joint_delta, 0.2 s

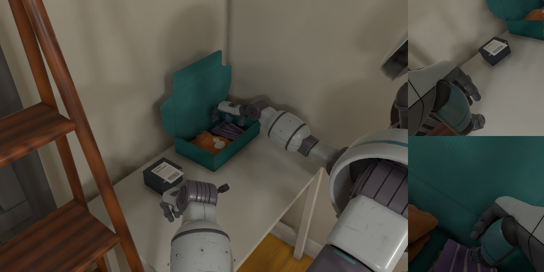R joints 46 15 -1 78 20 -38 -7, 928 -337 49, 48 1 -88, 88 2 48, 19, tips 21 38 153, 30 78 155, 6 77 154. L joints 26 57 -16 132 36 -73 38, 565 289 143, 4 -2 -100, -99 12 -5, 29, tips 21 -33 153, 30 -83 155, 5 -83 154. Torso joints 496. Base. Camera 7 776 999, 55 -60 -58, -74 -67 -1

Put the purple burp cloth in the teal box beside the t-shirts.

R511495506516476444522502t500500500i500501500m500502500 L500500500500500501500499t500500500i500501500m500500500 B500500500
